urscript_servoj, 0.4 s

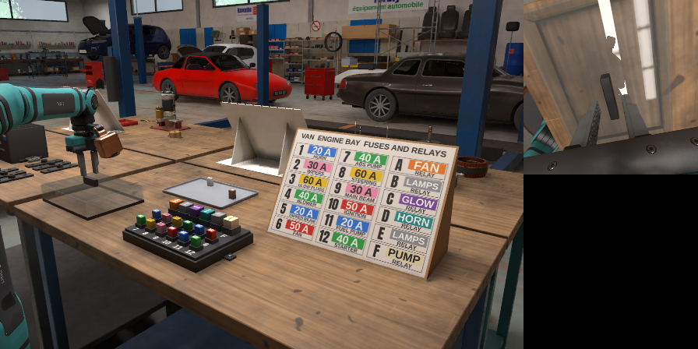R joints -39 -6 101 0 85 127, 477 336 105, 0 0 -100, 100 4 0, 31. Base. Camera -164 -961 483, 72 63 -28, 65 -76 -1
servoj([-0.6818, -0.1057, 1.7686, -0.0044, 1.4765, 2.2153])
rq_move(183)
set_base([0.000, 0.000, 0.0000])

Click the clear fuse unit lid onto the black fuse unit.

servoj([-0.6760, -0.1072, 1.8250, 0.0052, 1.4199, 2.2171])
set_base([0.000, 0.000, 0.0001])
